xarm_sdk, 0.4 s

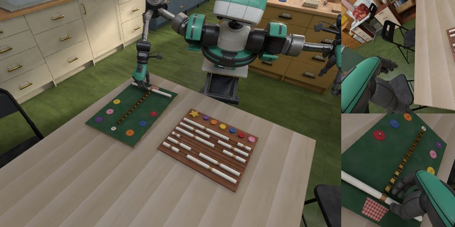R 335 -420 57, -31 11 -94, 92 -20 -33, 17, tips 15 30 125, 24 63 126, 7 63 125, -10 41 63, -21 39 57. L 453 367 318, 0 0 -100, -98 -18 0, 96, tips 15 12 123, 21 -106 124, 4 -106 125, -13 -107 122, -28 -104 102. Base. Camera 1214 -52 760, -69 -17 -70, -26 97 2
right.set_servo_cartesian([335.1, -420.5, 57.0, -160.7, -2.3, 76.8])
right.set_gripper_position(153)
right.move_thumb(15.0, 30.5, 124.8)
right.move_index(24.1, 62.7, 125.5)
right.move_middle(6.6, 62.9, 125.2)
right.move_ring(-9.9, 40.6, 63.3)
right.move_little(-21.4, 38.9, 57.2)
left.set_servo_cartesian([453.4, 366.7, 317.9, -179.9, -0.2, -79.4])
left.set_gripper_position(850)
left.move_thumb(15.1, 12.0, 123.1)
left.move_index(21.1, -105.7, 124.2)
left.move_middle(4.0, -106.2, 125.3)
left.move_ring(-12.5, -106.9, 121.5)
left.move_little(-28.1, -104.4, 102.2)
base.move(0.0, 0.0, 0.0)

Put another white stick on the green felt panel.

right.set_servo_cartesian([392.6, -361.4, 83.5, -165.6, -1.8, 76.1])
right.set_gripper_position(152)
right.move_thumb(15.2, 30.8, 124.9)
right.move_index(24.1, 63.0, 125.6)
right.move_middle(6.6, 63.0, 125.2)
right.move_ring(-9.9, 40.6, 65.9)
right.move_little(-21.4, 38.9, 59.2)
left.set_servo_cartesian([454.0, 366.4, 317.8, -179.9, -0.1, -79.4])
